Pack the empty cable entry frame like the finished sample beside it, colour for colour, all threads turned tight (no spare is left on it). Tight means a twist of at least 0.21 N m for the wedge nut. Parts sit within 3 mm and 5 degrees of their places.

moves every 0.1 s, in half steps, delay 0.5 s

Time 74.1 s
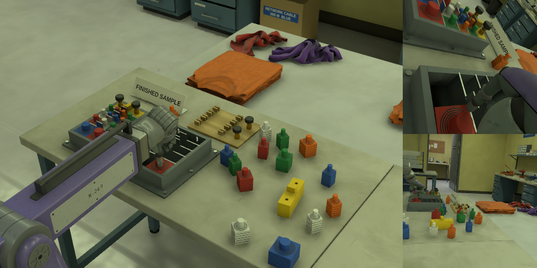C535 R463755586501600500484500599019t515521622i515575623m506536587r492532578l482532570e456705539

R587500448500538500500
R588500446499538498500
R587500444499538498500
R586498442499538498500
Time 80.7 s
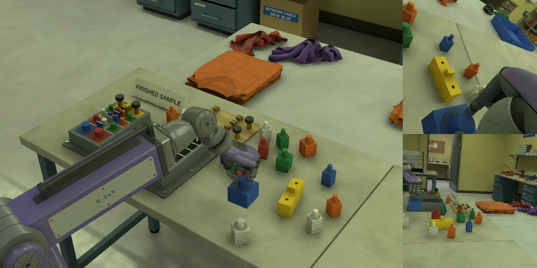C535 R521738542501600500599499515006t515528622i515565623m507533570r492529564l483531556e476691517

R415496566
R413498562501502502500
R412498559501502502500
R408498556501502502500
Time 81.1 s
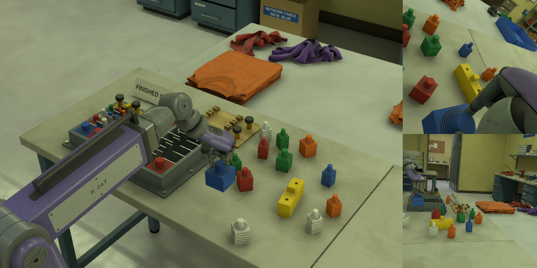C535 R505738559500600500599500513006t515528622i515565623m507533570r492529564l483531556e464691530

R406496555501502502500
R405496553501502502500
R405496553501502502500
R411498550501502502500
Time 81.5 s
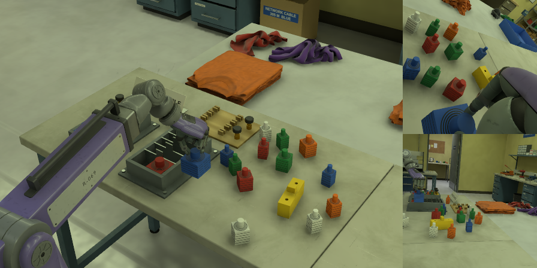C535 R488738573501600500599499511006t515528622i515564623m507533570r492529564l483531556e450691543

R414498549501502502500
R428498541
R449500528
R473502513
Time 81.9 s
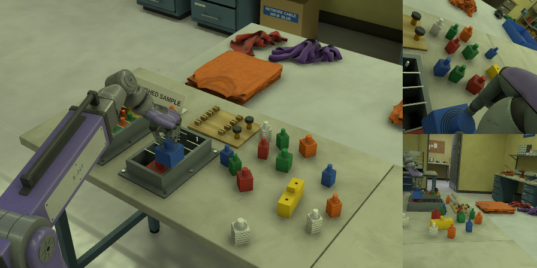C535 R469737585501600500600499509006t516528622i515564623m507533570r492529564l483531556e435691553

R489500505
hold
hold
hold
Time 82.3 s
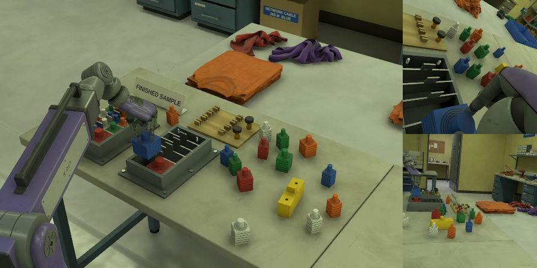C535 R452738595501600500600499508006t516528622i515564623m507533570r492529564l483531556e421691563

hold
hold
R506498498
R510498498500498500500
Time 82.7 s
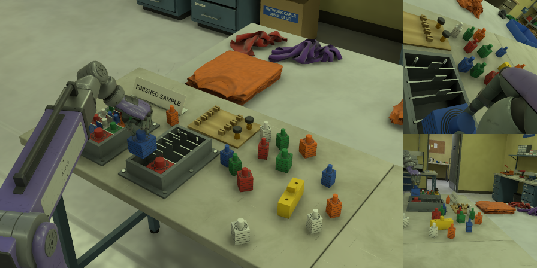C535 R450738596500600500600500508006t516528622i515564623m507533570r492529564l483531556e419691565

R508500499
R504500498
R502504499
R501506497
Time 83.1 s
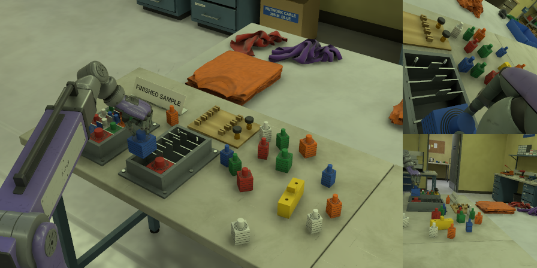C535 R450738596500600500600500508006t516528622i515564623m507533570r492529564l483531556e419691565

R501508497
R499508498
R499508498
R499508498
